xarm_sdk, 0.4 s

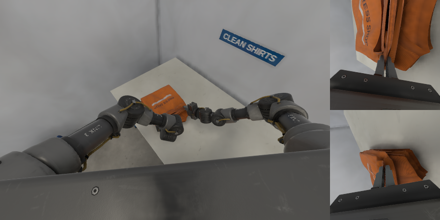R 578 -201 96, 70 37 -61, -54 -28 -79, 5. L 481 -2 97, 72 19 -67, -65 -18 -74, 6. Base. Head -5 58. Camera 119 -6 824, 53 -5 -85, -9 -100 0
right.set_servo_cartesian([578.2, -200.6, 95.7, -127.4, 0.1, -62.5])
right.set_gripper_position(40)
left.set_servo_cartesian([481.5, -2.2, 97.0, -132.0, -0.1, -74.8])
left.set_gripper_position(50)
base.move(0.0, 0.0, 0.0)
head.move(-5.0, 58.0)

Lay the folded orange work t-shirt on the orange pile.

right.set_servo_cartesian([572.9, -204.0, 87.6, -125.9, -0.2, -63.0])
right.set_gripper_position(0)
left.set_servo_cartesian([477.4, -3.8, 88.1, -131.8, 0.0, -74.8])
left.set_gripper_position(36)
